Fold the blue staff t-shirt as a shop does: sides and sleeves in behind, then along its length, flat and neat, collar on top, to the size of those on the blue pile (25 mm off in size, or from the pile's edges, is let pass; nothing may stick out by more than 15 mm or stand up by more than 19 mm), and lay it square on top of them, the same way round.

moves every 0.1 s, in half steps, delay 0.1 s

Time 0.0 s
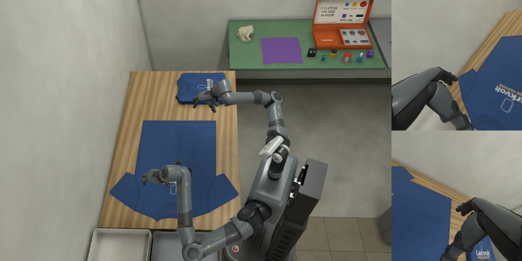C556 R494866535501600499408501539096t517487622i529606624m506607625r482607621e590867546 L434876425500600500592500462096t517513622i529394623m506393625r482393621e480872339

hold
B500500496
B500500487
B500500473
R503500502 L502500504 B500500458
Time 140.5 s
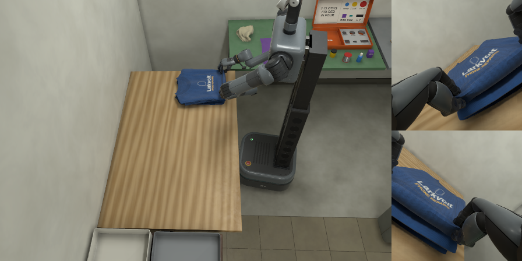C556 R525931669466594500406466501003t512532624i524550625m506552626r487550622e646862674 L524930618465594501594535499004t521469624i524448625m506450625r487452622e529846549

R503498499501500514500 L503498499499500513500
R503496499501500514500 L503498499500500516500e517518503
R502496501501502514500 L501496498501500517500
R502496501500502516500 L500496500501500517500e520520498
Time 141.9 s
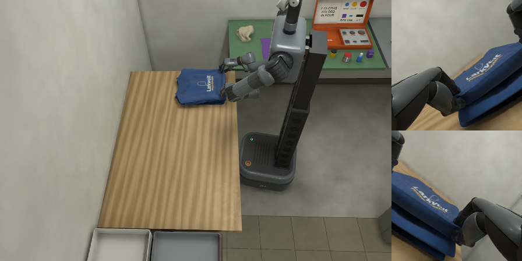C556 R525929669447585501415447501003t512532624i524550625m506552626r487550622e648866652 L525928618447585501585553499003t521468624i524447626m506449625r487452622e536852550

hold
hold
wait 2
L498498499t499473489i498518492m500507495r500498500e504504493
L497498498t497487495i500504497m500496498r499493500e504508489
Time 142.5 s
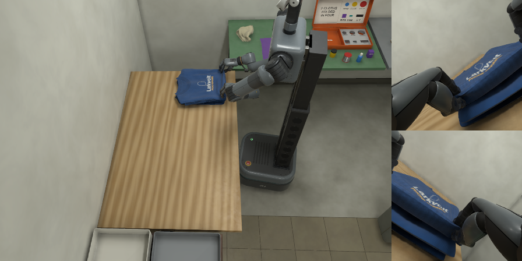C556 R525929669447585501415447501003t512532624i524550625m506552626r487550622e648866652 L524929618447585501585553499003t521468624i524447626m506449625r487452622e536852550

L497498498t496503499i501489500m500485499r499484500e504508489
L498498499t496510500i502484499r498483500e506508490
L497498501t497511501i502484499m500486500r499488500e506506490
L497498501t498510501i501488499r499492499e506508490
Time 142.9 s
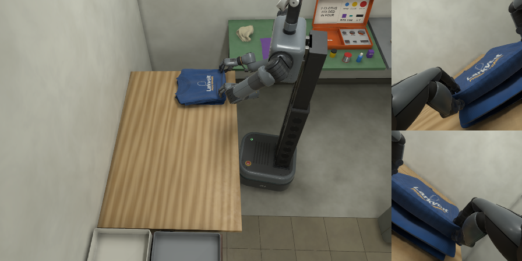C556 R525929669447585501415447501003t512532624i524550625m506552626r487550622e648866652 L524928617447585501585553499016t518471623i525438625m506437624r486439621e537854548

L497498501t499503500i500496500r499494500e506508490
Rm500488494 L497498501m500499500e508506491
L497500501504502500500t500498500i500502500r500498500e502502492
L499500502506504501500e498498492
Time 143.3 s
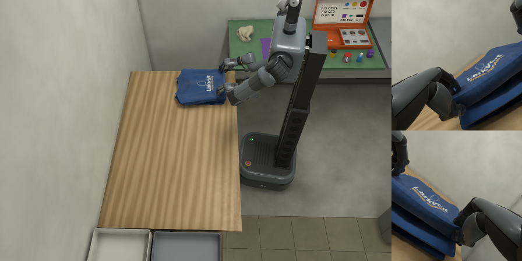C556 R525929669447585501415447501003t512532624i524550625m506552626r487550622e648866652 L523928617447585501585553499033t516478624i526428625m506429624r485430621e538855546

L498500503507506500500
L497500505509506501500
L497500505509504501500
L499500506507504500500
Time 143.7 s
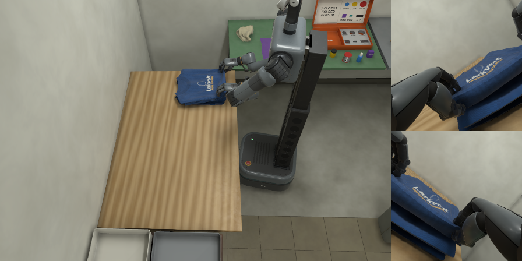C556 R525929669447585501415447501003t512532624i524550625m506552626r487550622e648866652 L523928618447585507585553499031t516477624i526429625m506429624r485429621e538855544

L500498507507506500500
L499500509507506500500e503504490
L500500512509504501500e509508489
L501500510509504501500e508508491
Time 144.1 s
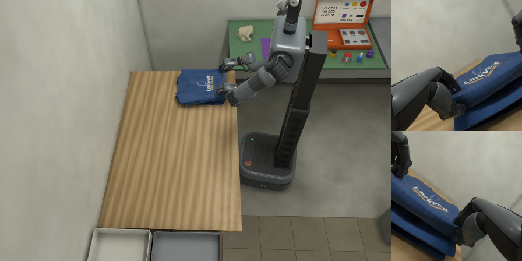C556 R525929669447585501415447501003t512532624i524550625m506552626r487550622e648866652 L522928620448584514585553498031t516477624i526429624m506429624r485429621e538855543

L502500513507506500500
L499500513507506500500
L501500514509504501500
L501502514509504501500
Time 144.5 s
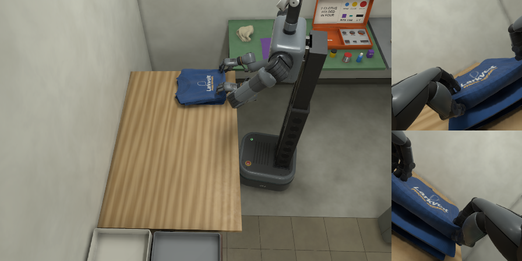C556 R525929669447585501415447501003t512532624i524550625m506552626r487550622e648866652 L522928623448583521585553498031t516477624i526429624m506429624r485429621e539856542

L502502515507506500500
L502500515507506500500
L501500510
L500500504
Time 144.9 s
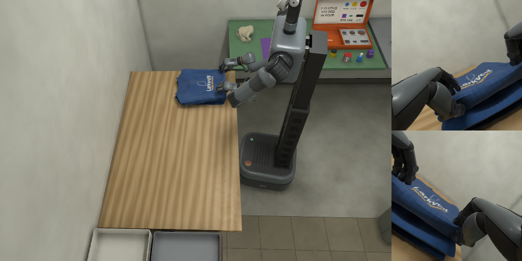C556 R525929669447585501415447501003t512532624i524550625m506552626r487550622e648866652 L523928626449582527585553498031t516477624i526429624m506429624r485429621e539856543

hold
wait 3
Lt500496500i500502500m500502500r500503500
Lt500494500i500504500m500505500r500505500
Li500504500
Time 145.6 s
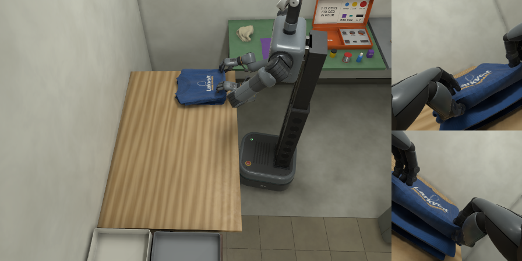C556 R525929669447585501415447501003t512532624i524550625m506552626r487550622e648866652 L523928627449581528585553498029t516476624i526430624m506430624r485431621e539856543

Lt500495500i500504500m500505500r500505500
Lt500495500i500504500m500505500r500505500
Lt500495500i500504500m500505500r500505500
Lt500495500i500504500m500505500r500505500
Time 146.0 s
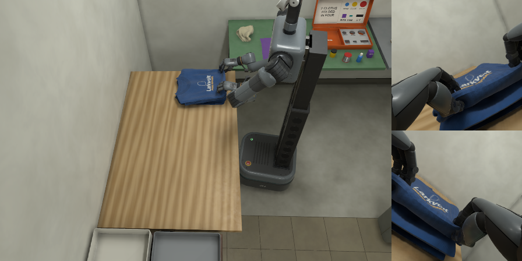C556 R525929669447585501415447501003t512532624i524550625m506552626r487550622e648866652 L523928627449581528585553498017t516469624i525435625m506437624r486437621e539856543

Lt500494500i500505500m500505500r500505500
Lt500494500i500505500m500505500r500505500
Lt501494500i500505500m500505500r500505500
Lt501492499i499505500m500506499r500505500
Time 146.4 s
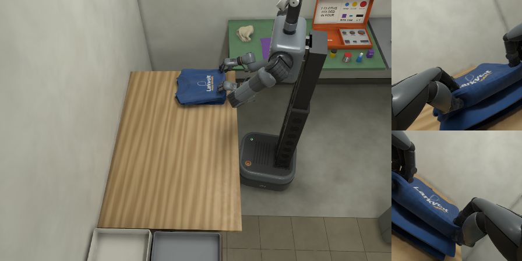C556 R525929669447585501415447501003t512532624i524550625m506552626r487550622e648866652 L523928627449581528585553498008t516465625i525440625m506441625r487443621e539856543

Lt501494499i499506500m500507499r500506500
Lt501496499i499507500m500507499r501506500
Li499509499m500503499r501506499
Li499510497
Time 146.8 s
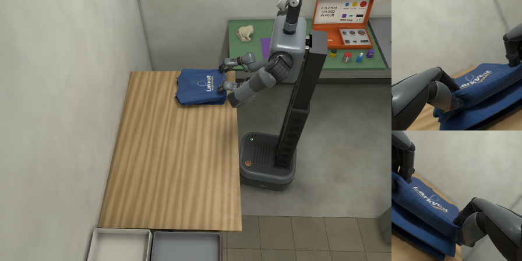C556 R525929669447585501415447501003t512532624i524550625m506552626r487550622e648866652 L523928627449581528585553498006t516467625i524443626m506444626r487448622e539856543

Lt502482495i499510496m500506497r500504499
Lt503470490i499514494m500509496
Lt505462484i499518492m500511495
hold
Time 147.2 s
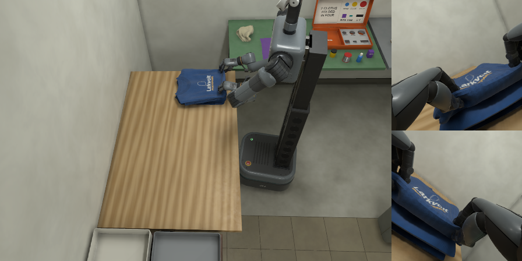C556 R525929669447585501415447501003t512532624i524550625m506552626r487550622e648866652 L523928627449581528585553498004t516466625i524446626m506445626r487449622e539856543

Lr501507497
L503502499
hold
Li498520491
L502500501
hold
L503502499
hold
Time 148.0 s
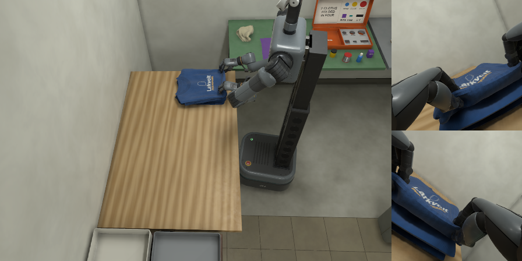C556 R525929669447585501415447501003t512532624i524550625m506552626r487550622e648866652 L523928627449581528585553498003t516465625i524445626m506445626r487450622e539856543

hold
L503500499
hold
L502502501
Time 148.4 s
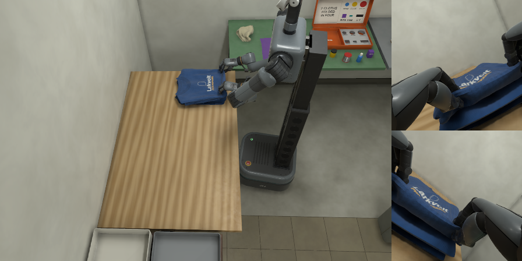C556 R525929669447585501415447501003t512532624i524550625m506552626r487550622e648866652 L524929627449581528585553498003t516465625i524445626m506445626r487450622e539856543

hold
hold
L501500498
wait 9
R497500501t507528489i499484493m500491495r500499499
R497498501t506514495i500498498m500502497r499507500
